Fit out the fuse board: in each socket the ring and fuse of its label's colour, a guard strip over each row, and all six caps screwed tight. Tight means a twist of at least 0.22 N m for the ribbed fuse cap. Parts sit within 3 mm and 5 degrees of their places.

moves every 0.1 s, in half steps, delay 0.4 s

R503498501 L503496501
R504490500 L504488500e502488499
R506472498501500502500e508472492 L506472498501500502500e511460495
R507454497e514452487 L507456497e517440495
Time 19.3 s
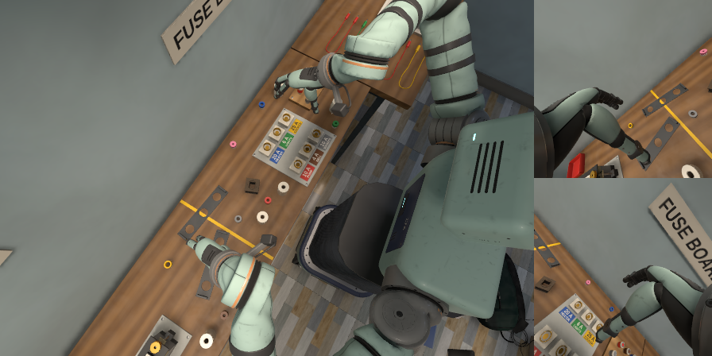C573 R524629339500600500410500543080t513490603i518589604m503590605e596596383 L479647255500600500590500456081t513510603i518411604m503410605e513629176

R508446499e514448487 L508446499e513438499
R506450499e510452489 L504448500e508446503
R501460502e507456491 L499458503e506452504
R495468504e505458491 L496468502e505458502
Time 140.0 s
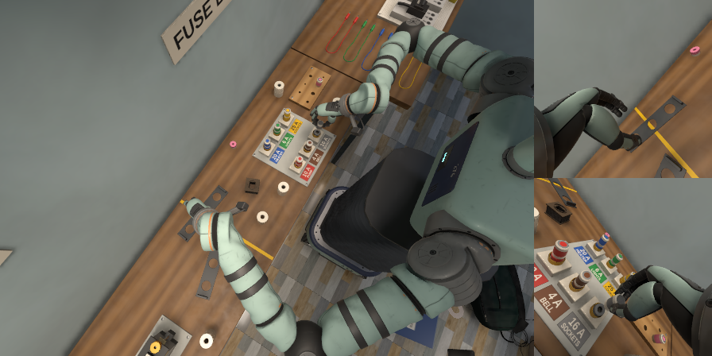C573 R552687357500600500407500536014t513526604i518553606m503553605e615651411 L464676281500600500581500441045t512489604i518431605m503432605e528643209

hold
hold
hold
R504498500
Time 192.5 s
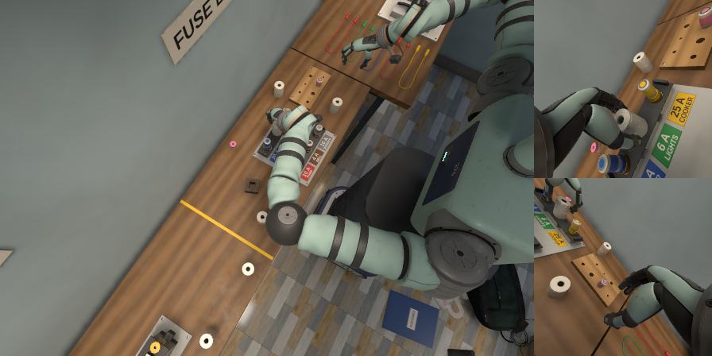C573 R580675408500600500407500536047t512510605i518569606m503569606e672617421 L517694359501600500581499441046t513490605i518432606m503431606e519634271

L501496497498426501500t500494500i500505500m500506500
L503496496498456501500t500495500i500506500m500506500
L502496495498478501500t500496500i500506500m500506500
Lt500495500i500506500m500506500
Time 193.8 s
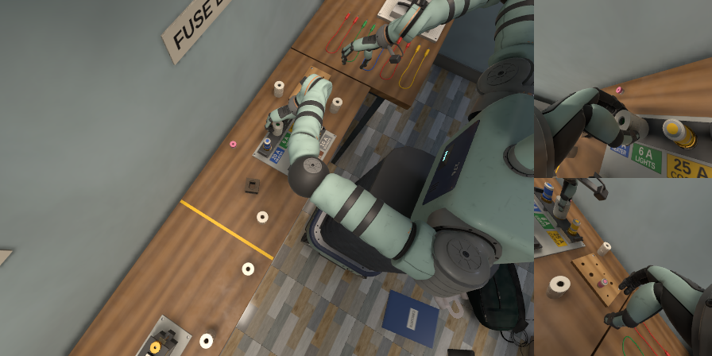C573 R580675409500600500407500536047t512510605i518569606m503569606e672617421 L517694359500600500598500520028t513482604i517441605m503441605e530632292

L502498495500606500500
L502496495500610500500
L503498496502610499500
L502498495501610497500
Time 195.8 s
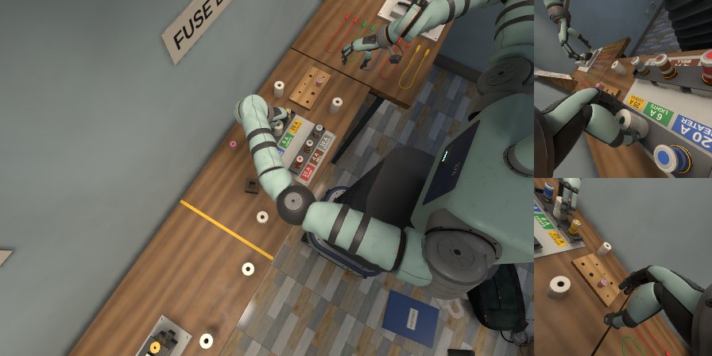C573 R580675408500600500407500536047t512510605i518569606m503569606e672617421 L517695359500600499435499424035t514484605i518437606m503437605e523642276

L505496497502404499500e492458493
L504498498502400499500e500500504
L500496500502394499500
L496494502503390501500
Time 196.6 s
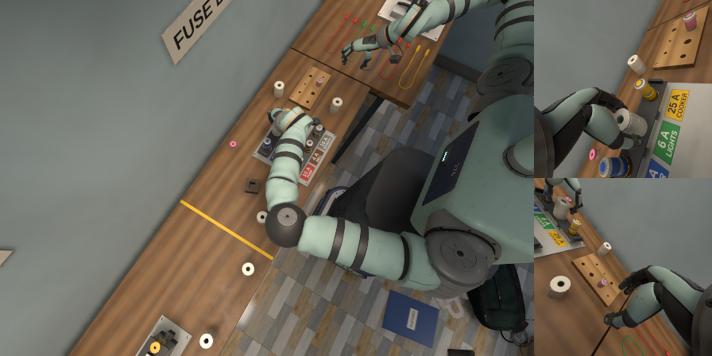C573 R580675408500600500407500536047t512510605i518569606m503569606e672617421 L517695359501600500566499425046t513490605i518431606m504431605e518633270

L501496497498414501500t500495500i500505500m500505500
L500496496498440501500t500495500i500505500m500505500
L500496496498470501500t500496500i500506500m500505500
L503498496500494500500t499496500i500507500m500505500
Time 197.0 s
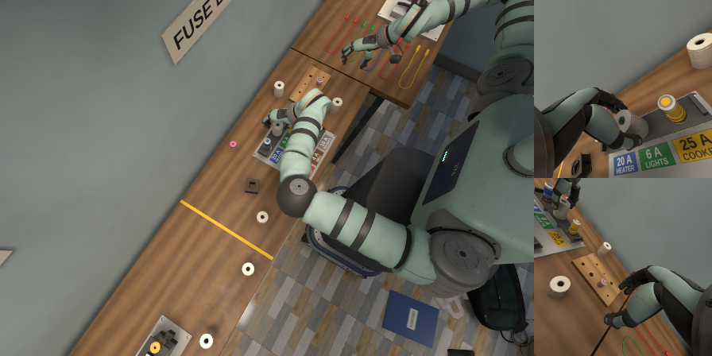C573 R580675409500600500407500536047t512510605i518569606m503569606e672617421 L517695359500600501600500504041t513487605i518433606m504434605e526633286

L503496496500510500500t499501500i500507500m500505500
L501498497500536500500m500501500
L501498497500562500500t500491498i499507498m500503499
L503498496499586498500t501480495i499511496m500505498e464506436
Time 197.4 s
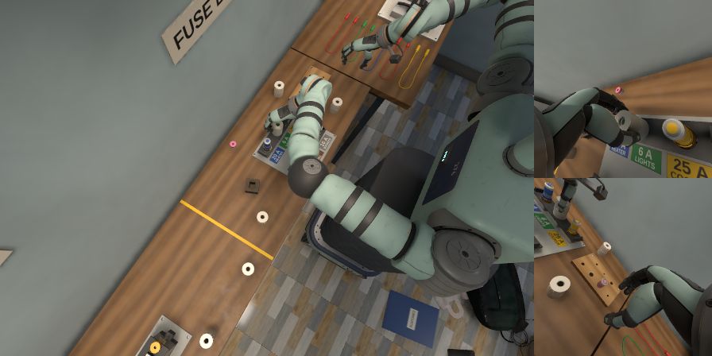C573 R580675409500600500407500536047t512510605i518569606m503569606e672617421 L517695359500600500597500524032t513484605i518439606m504439606e530632292

L503498496499600498500t502473492i499516494m500507497
L503496496502608499500
L503496496502610499500i499517495m500508498e473502424
L503496496502610499500
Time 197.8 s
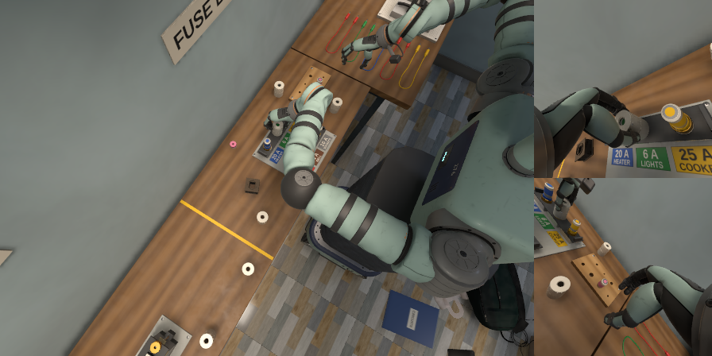C573 R580675408500600499407500536047t512510605i518569606m503569606e672617421 L517695359500600500598500480030t513483604i518441606m504441605e524633283

L502498495500608500500i500518495
L502496495502604499500
L500496496501598497500
L498496496499596498500
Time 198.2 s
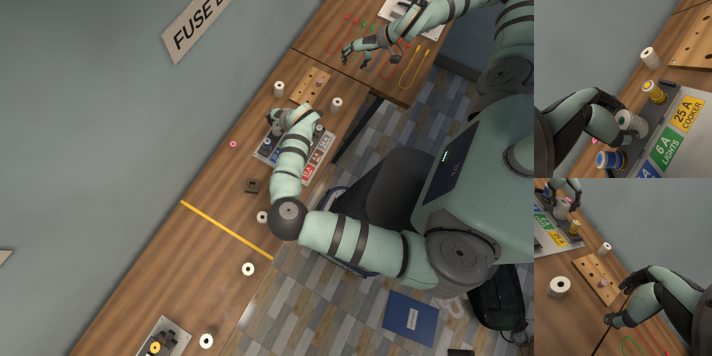C573 R580675408500600500407500536047t512510605i518569606m503569606e672617421 L517695359500600499543499410028t513481604i517440605m503441605e518634267

L500496496500602500500
L500496496501602497500
L501496497501594497500t501478494
L503496496501568497500t500489498i499509498m500504499
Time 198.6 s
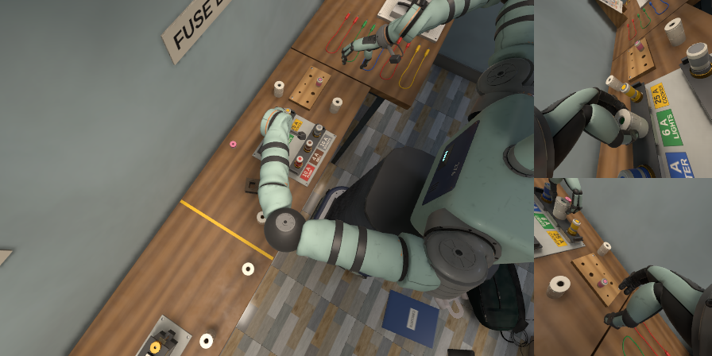C573 R580675409500600500407500536047t512510605i518569606m503569606e672617421 L517695359499600498469498405028t514481604i519440606m503441605e518636266

L503496496501538497500t499500500i500499500m500499500
L502496495500514500500t500501500
L502496495498494501500t500501500i500498500m500498500
L501496497498470501500t500501500i500498500m500498500
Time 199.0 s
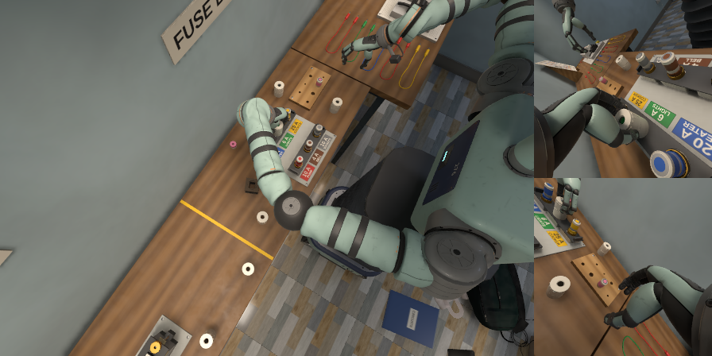C573 R580675409500600500407500536047t512510605i518569606m503569606e672617421 L517695359500600500422500437029t514482604i519440606m503441606e524642279

L501496497500446500500t500503500i500497500m500497500
L501496497500422500500t500508500i500493500m500492500e471484432
L501498497501402502500t500506500i499494500
L501496497501398502500
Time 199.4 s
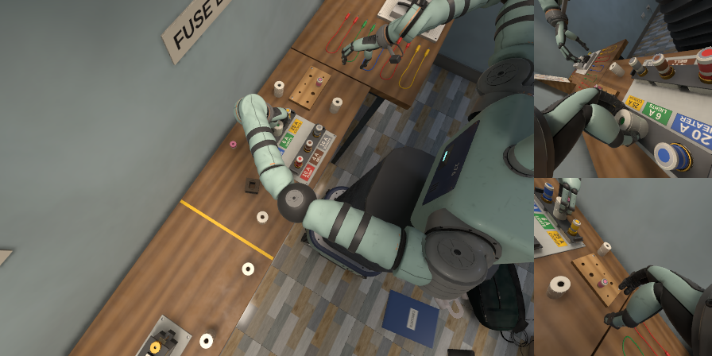C573 R580675408500600500407500536047t512510605i518569606m503569606e672617421 L517695359500600499429499430034t513484605i519437606m503438606e524642278

L504496498502404499500m500499500
L505498497502406499500e496474497
L502498499502402499500e503512510
L498496501502394499500t499500500
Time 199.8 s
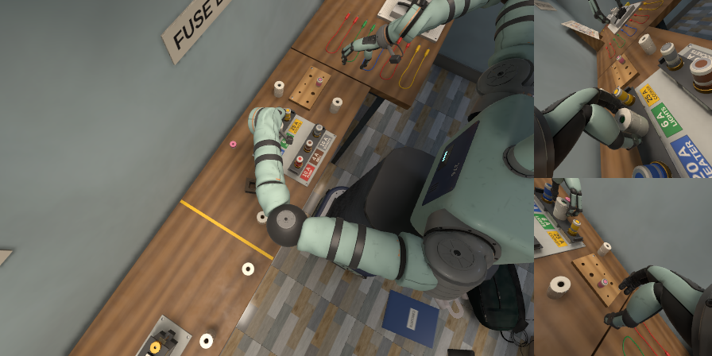C573 R580675408500600500407500536047t512510605i518569606m503569606e672617421 L517695359499600498492498400046t513490605i518431606m503431606e518634266

L498494501501390502500
L498494501501388502500
L497496499499388503500
L499496498499392503500t500496500i500504500m501505500
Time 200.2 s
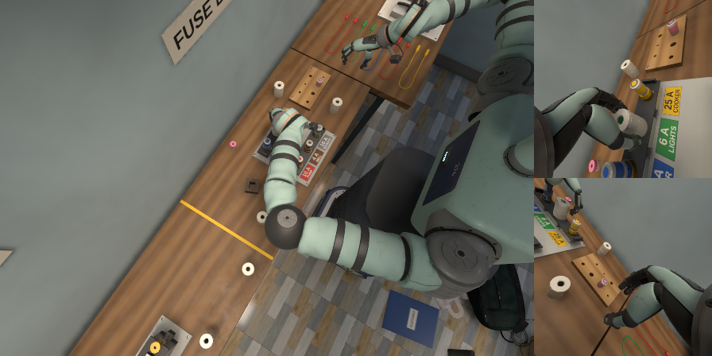C573 R580675408500600500407500536047t512510605i518569606m503569606e672617421 L517695359501600499563499423047t513490605i518431606m503431606e518633268

L501496497499404503500t500495500i500505500m501506500
L500496496498420501500t500495500m500506500e540490567
L500496496498450501500t500495500i500506500m500506500
L501496497498476501500t500496500i500507500m500506500
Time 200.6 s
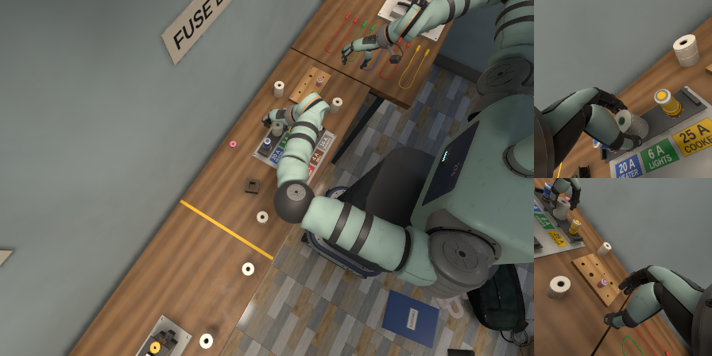C573 R580675409500600500407500536047t512510605i518569606m503569606e672617421 L517695359500600501600500493043t512489605i518433606m503434606e524633283

Lt500496500i500507500m500506500
Lt500501500i500507500m500502500
L503496496500500500500t500497499i500503499m500502499
Lt501487498i499508498m500505498
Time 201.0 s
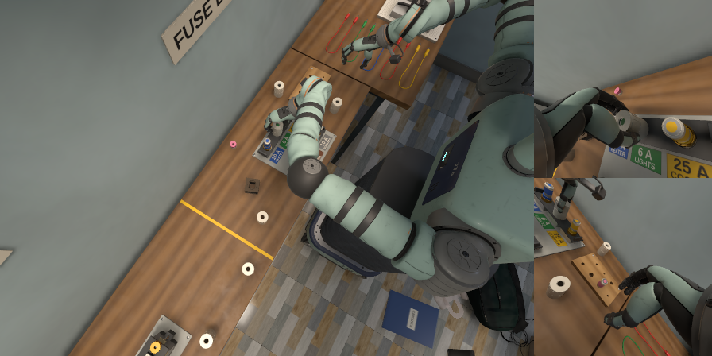C573 R580675409500600500407500536047t512510605i518569606m503569606e672617421 L516695359500600500597500526032t512485605i518440606m504440606e530631293

Lt502477495i499513496m500508497
L503496496500502500500t502474493i499517495m500509497
L503496496500508500500t502476493
L503496496500520500500t502475492i499518494m501511496
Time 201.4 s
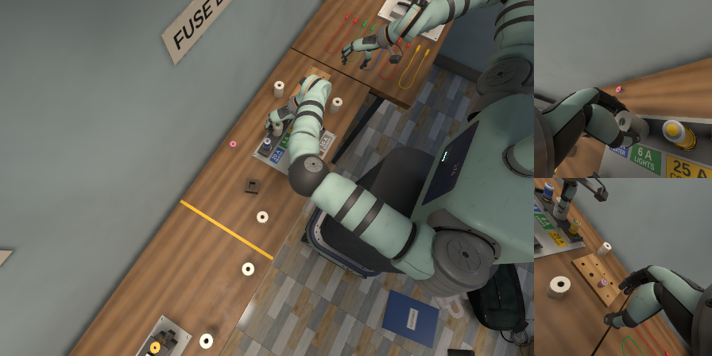C573 R580675408500600500407500536047t512510605i518569606m503569606e672617421 L516695359500600500597500526030t513484604i518442606m504441606e530631293

L503496496500544500500
L501498497500568500500t501476493i499519494
L502498495501590497500
L502498495501604497500
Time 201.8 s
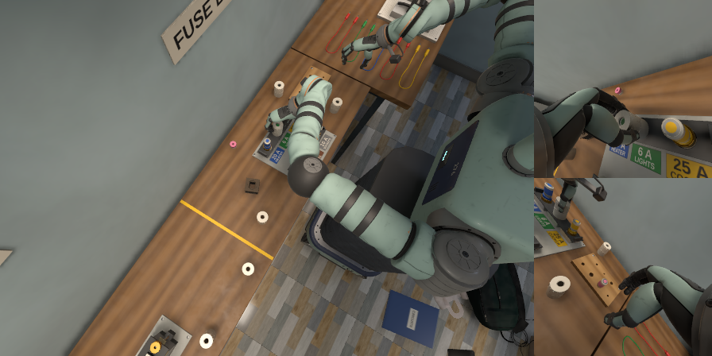C573 R580675409500600500407500536047t512510605i518569606m503569606e672617421 L517695359500600500598500519028t513482604i518442606m503441606e529631292

L503498496500610500500e469504421
L502498495500610500500
L503498494502610499500
L503498494502608499500t499475492
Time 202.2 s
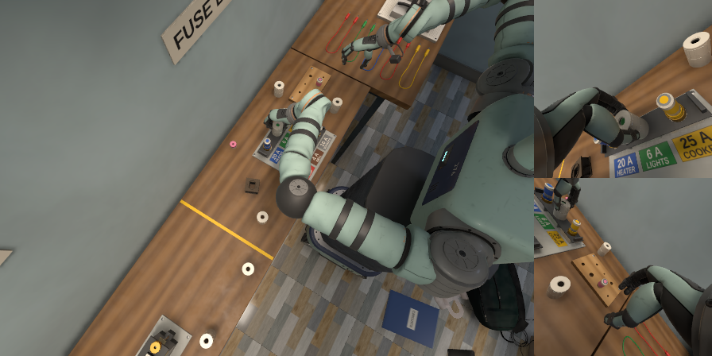C573 R580675409500600499407500536047t512510605i518569606m503569606e672617421 L517695359501600500590499456028t514482605i517442606m504442606e521634277

L501498493502602499500
L497498495500596500500
L497498495500598500500
L497496495501604497500
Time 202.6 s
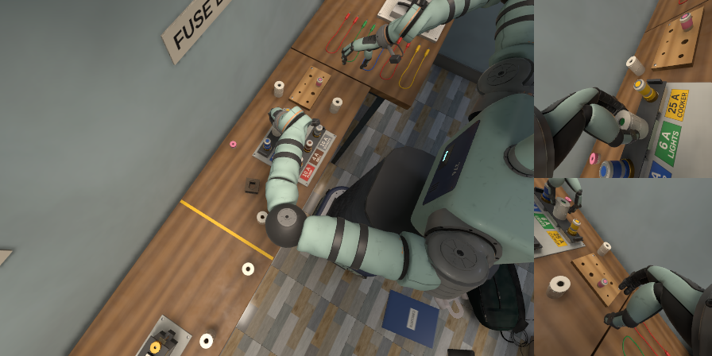C573 R580675409500600499407500536047t512510605i518569606m503569606e672617421 L517695359500600499518499402028t513482604i517442606m504441606e517633265

L497496495501600497500
L498498496501588497500
L500496496502562499500t495476492
L503496494500534500500
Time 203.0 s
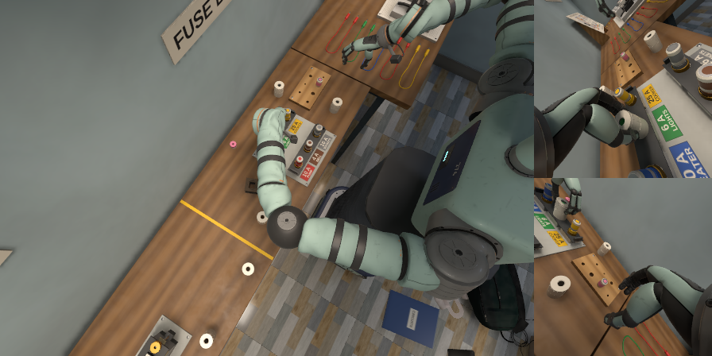C573 R580675409500600500407500536047t512510605i518569606m503569606e672617421 L517695359499600499446499416028t515482605i517441606m504442606e520640269

L504496491t492476492i501521493m500508497
hold
Lt491476492
hold
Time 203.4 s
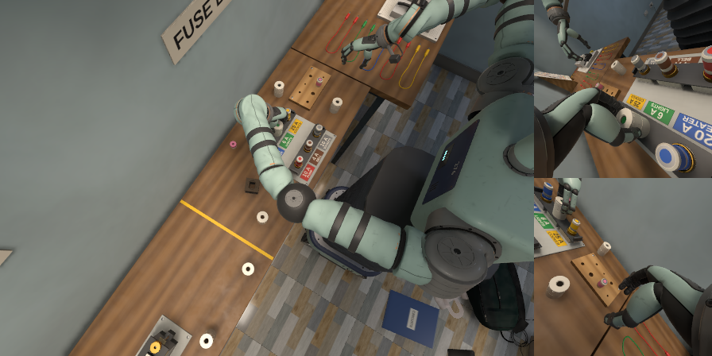C573 R580676409500600499407500536047t512510605i518569606m503569606e672617421 L517695360500600500419500442027t518482604i516440606m503444605e525642282

L502496492500504500500t490476492
hold
hold
Lt494481494i501517495m501506498
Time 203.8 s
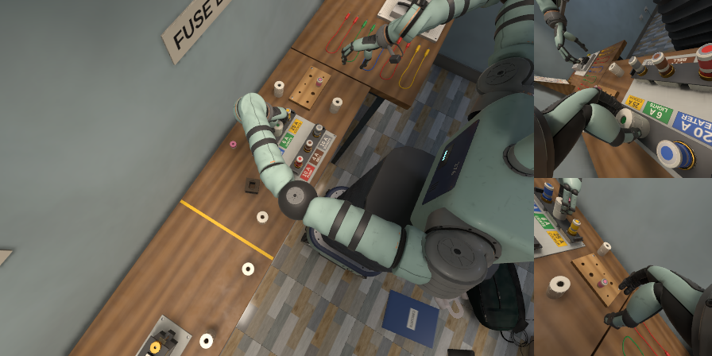C573 R580675409500600500407500536047t512510605i518569606m503569606e672617421 L517695359500600500419500442027t518481604i516440606m502444605e525642282

L502494492t496493499i501507499m501502500
Lt500501500i500499500m500499500
Lt500501500
Lt500502500i500499500m500499500
Lt500502500i500499500m500499500
Lt500505500i500496499m500495499
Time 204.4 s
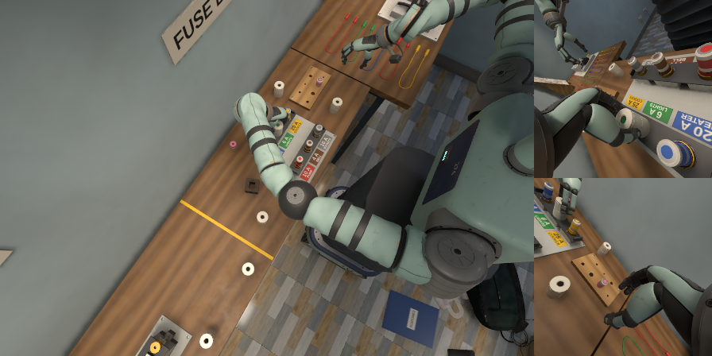C573 R580675409500600499407500536047t512510605i518569606m503569606e672617421 L517695359500600501418500443029t517482605i517439606m502443606e525642282

L503488496t498508500i500492499m501489499
L502474499t497500500i501500499m501495499
L501458493500490500500t497503500i501497500m502494500
L500444482500480500500t498502500
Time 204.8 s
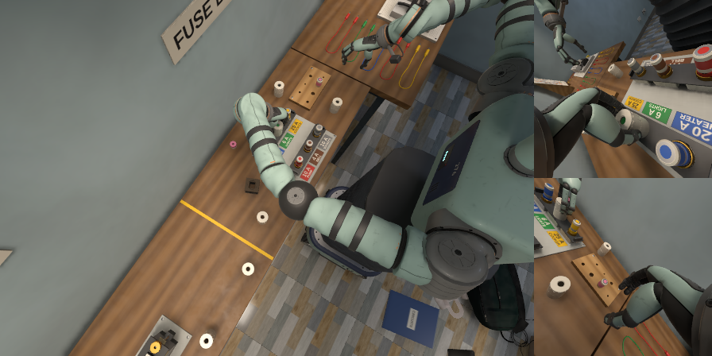C573 R580675408500600500407500536047t512510605i518569606m503569606e672617421 L517695359500600501418500443034t517485605i517436606m502439606e526642282

L495454460500474500500
L491474437500468500500e465484412
L489488424499466498500e472486400
L489494420501466497500t499500500e481490399
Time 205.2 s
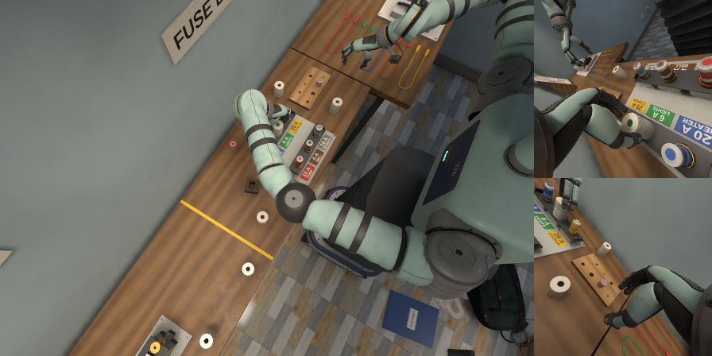C573 R580675409500600499407500536047t512510605i518569606m503569606e672617421 L516685357499600500424500435046t514490605i517431606m504431605e522638277

L490498422501466497500
L490498422499466498500
L490498422499466498500
L490498422500466500500
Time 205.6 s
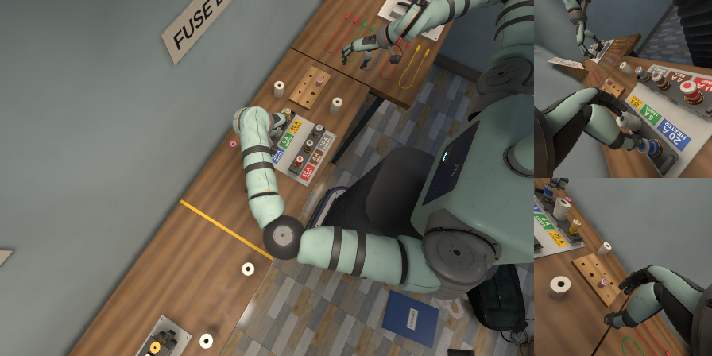C573 R580675408500600499407500536047t512510605i518569606m503569606e672617421 L514684340499600500443500418047t513491605i517431606m504431605e516634255

L490498422500466500500
L490496422499466498500
L488496422499466498500
L488498422500466500500
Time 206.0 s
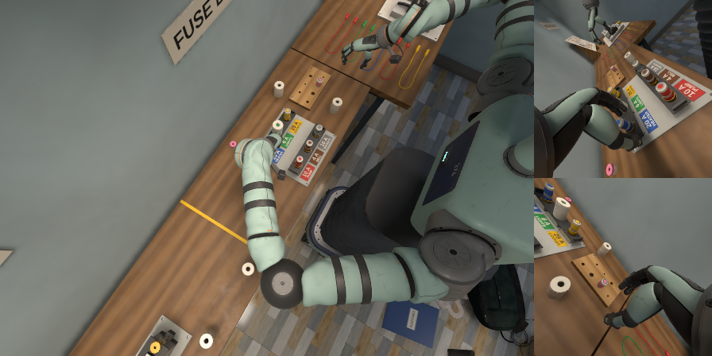C573 R580675408500600500407500536047t512510605i518569606m503569606e672617421 L512684326499600500464500407047t513490605i517431606m504431605e516631234

L490498422500464500500
L491498423499464498500
L489498424499466498500
L489498424500466500500
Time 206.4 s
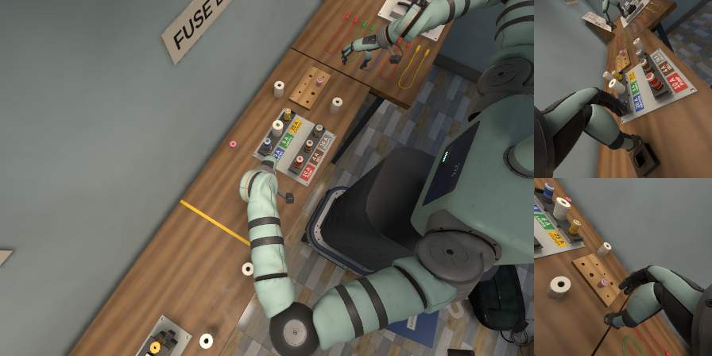C573 R580675408500600500407500536047t512510605i518569606m503569606e672617421 L509684309500600500490500401047t513490605i517431606m504431605e522626216

L491508428500466500500
L493520436498468501500
L495530457498474501500
L496534480500480500500
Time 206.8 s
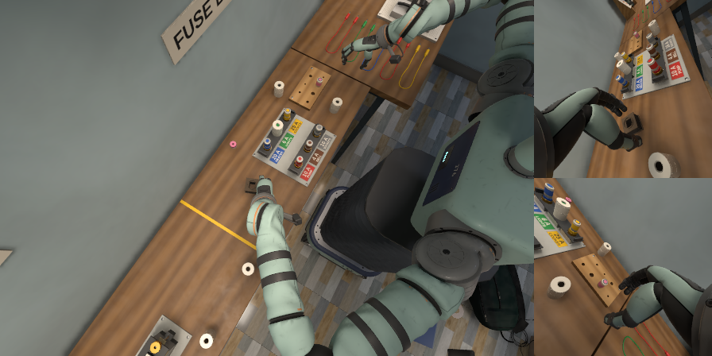C573 R580675408500600500407500536047t512510605i518569606m503569606e672617421 L506684290500600501520501402047t513490605i517431606m504431605e530619202

L499530494500488500500
L501522497
L502514499
L504512498
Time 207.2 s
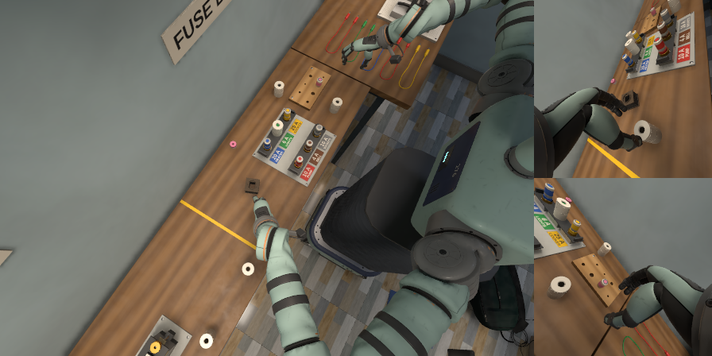C573 R580675408500600500407500536047t512510605i518569606m503569606e672617421 L505690282500600500537500407047t513490605i517431606m504431605e535618196

L502506499500500500500
hold
hold
hold
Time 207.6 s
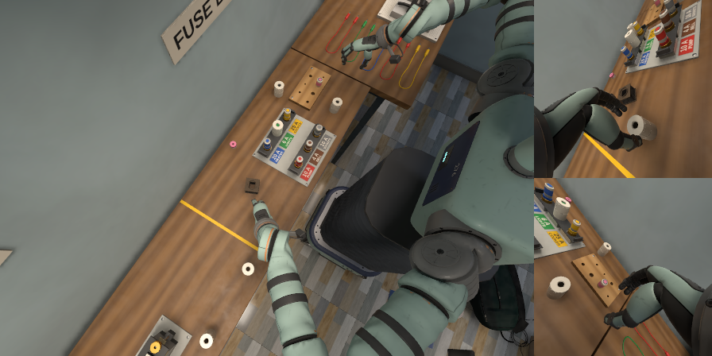C573 R580675408500600500407500536047t512510605i518569606m503569606e672617421 L505695282500600500539500408047t513490605i517431606m504431605e534620197

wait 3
L503498501
hold
hold
L503504501
L503514501
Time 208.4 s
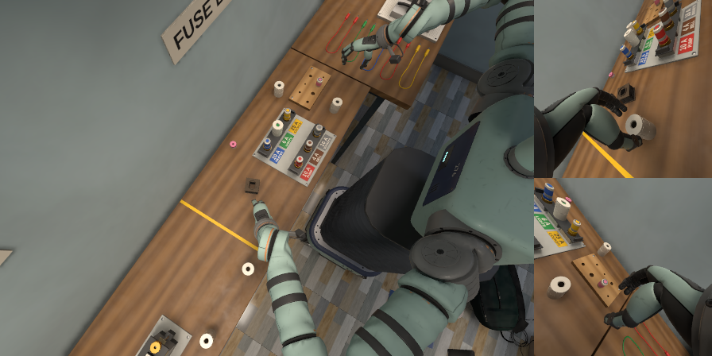C573 R580675408500600500407500536047t512510605i518569606m503569606e672617421 L505695282500600500539500408047t513490605i517431606m504431605e534620197

L503522501e491508509
L503528501t500497500i500503500m500503500e491514509
L503522501t500495500i500505500m500505500
L502512499m500505500
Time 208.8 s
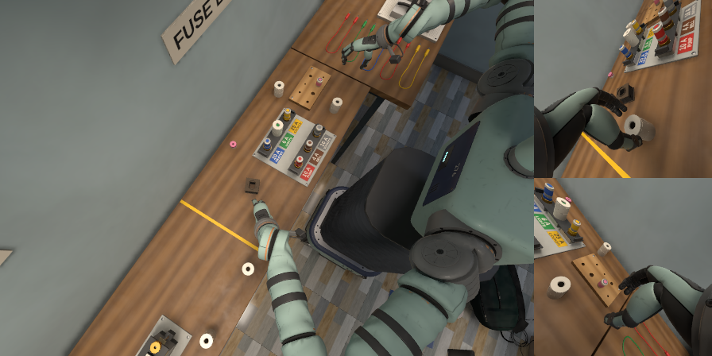C573 R580675408500600500407500536047t512510605i518569606m503569606e672617421 L505698282500600500539500408047t513490605i517431606m504431605e534622197

L502504499t500496500i500505500m500505500
Lt500496500i500506500m500505500
Lt500496500i500506500m500505500
Lt500496500i500506500m500505500
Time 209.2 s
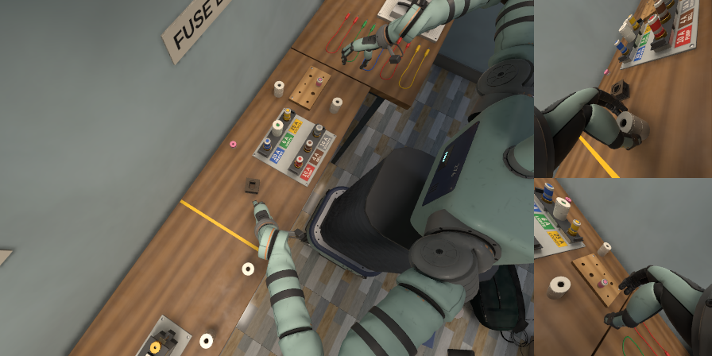C573 R580675408500600500407500536047t512510605i518569606m503569606e672617421 L505702282500600500539500408040t513487605i517435606m504435605e533624198

Lt500500499i500501500m500505500
Lt500494499i500504499m500501499
Lt501484496i500510497m500503498
Lt502475493i500515495m500506497
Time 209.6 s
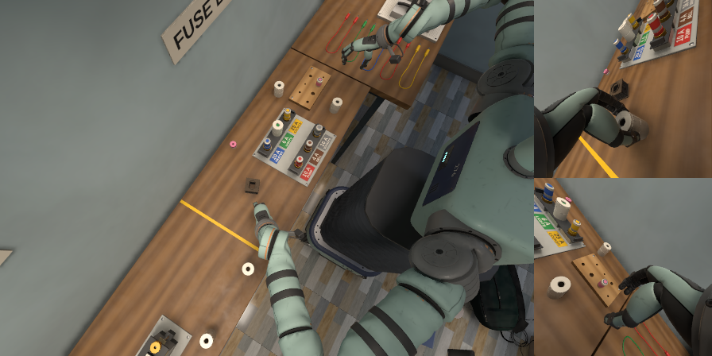C573 R580675408500600500407500536047t512510605i518569606m503569606e672617421 L505702282500600500539500408031t513484605i517441606m504440606e533624199

L502494499500498500500t502475493i499515495m500507498
L502482499500496500500i499516495m500508498
L503468501500490500500t502476493
L503448510500478500500
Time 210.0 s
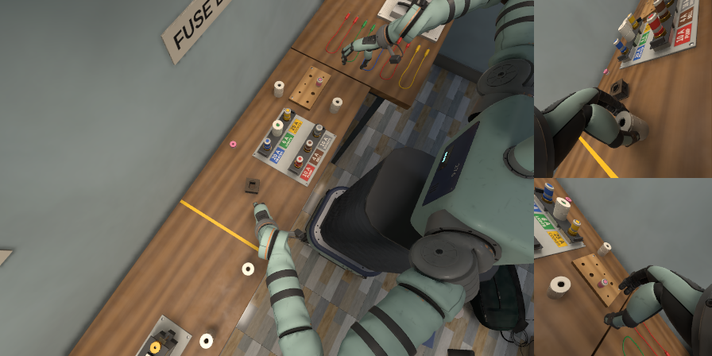C573 R580675408500600500407500536047t512510605i518569606m503569606e672617421 L505702282500600500539500408029t513483604i518442605m504440605e533624198

L502432521500468500500
L505432538500464500500
L506444554500464500500
L505460565500464500500
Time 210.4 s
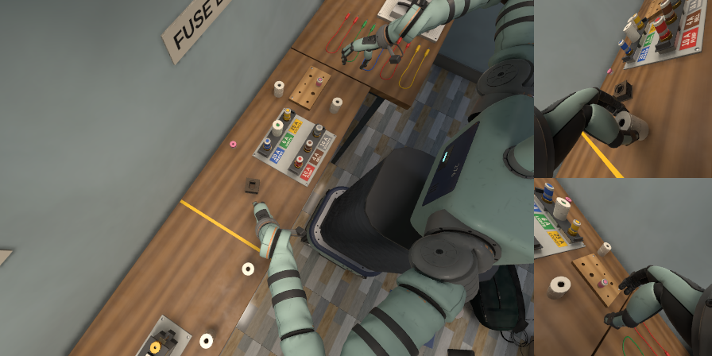C573 R580675408500600500407500536047t512510605i518569606m503569606e672617421 L505696283500600500547500412028t513482604i518442605m503441605e533622198

L504470572500462500500
L505476577500462500500
L505480577501464502500
L506482576501462502500
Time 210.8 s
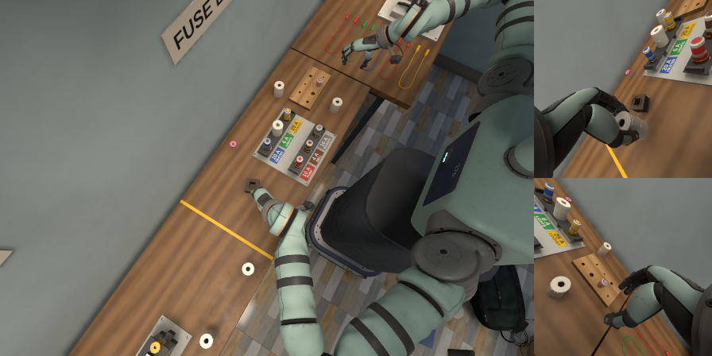C573 R580675408500600500407500536047t512510605i518569606m503569606e672617421 L506683297500600500572500431028t513482604i518442605m503441605e528623205

L506482576501462502500
L505482574500464500500
L505482574500464500500
L506482576501462502500
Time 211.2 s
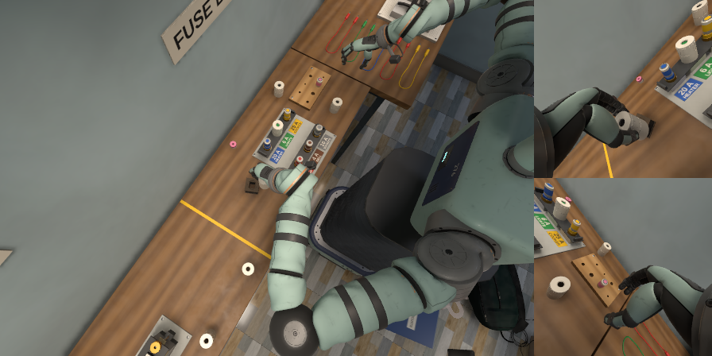C573 R580675408500600500407500536047t512510605i518569606m503569606e672617421 L506680312500600500587500451028t513482604i518442605m503441605e518629226

L505482574501462502500
L504482572501464502500
L505486565500468500500
L504500546500474500500
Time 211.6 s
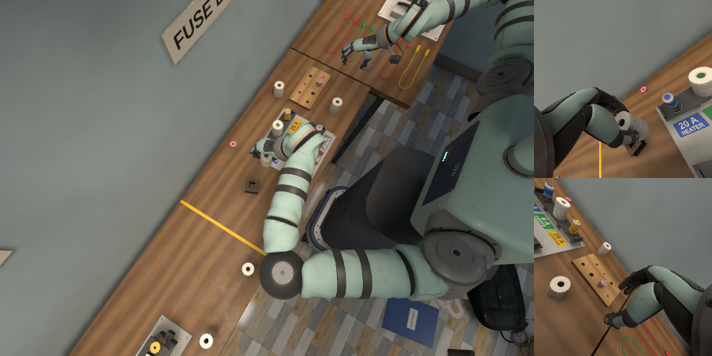C573 R580675408500600500407500536047t512510605i518569606m503569606e672617421 L507677329500600500597500477028t513482604i518442605m503441605e515628250

L502516526503480501500
L500520509503490501500
L500516500
L500514496
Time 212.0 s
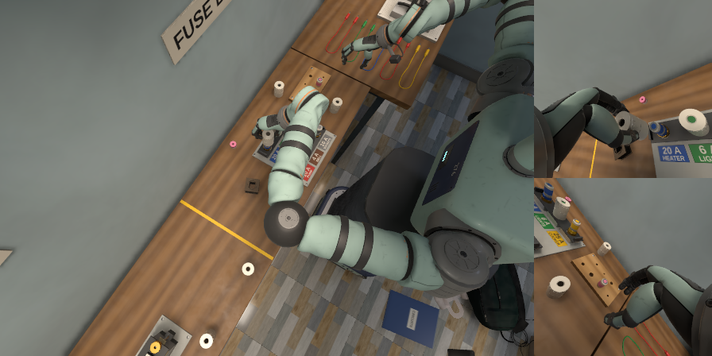C573 R580675409500600500407500536047t512510605i518569606m503569606e672617421 L508676344500600499600500503028t513482604i518442605m503441605e518625270

L502512495
L503506496
hold
hold
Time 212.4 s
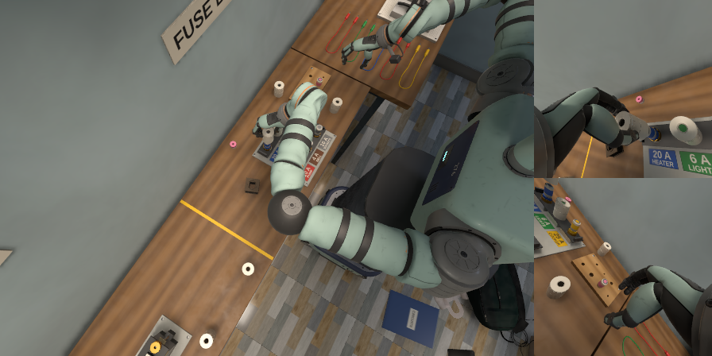C573 R580675408500600500407500536047t512510605i518569606m503569606e672617421 L508680345500600500600500506028t513482604i518442605m503441605e519627273

L501496497
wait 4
L500496496
hold
hold
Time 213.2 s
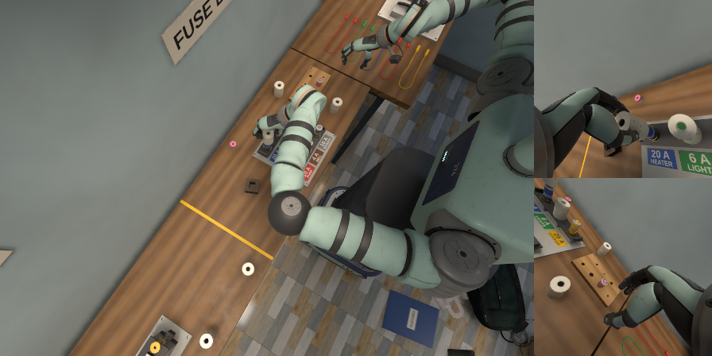C573 R580675408500600500407500536047t512510605i518569606m503569606e672617421 L508681345500600500600500506028t513482604i518442605m503441605e519628272

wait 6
L502508499
L500520500
L499532498
L501538497
L501534497
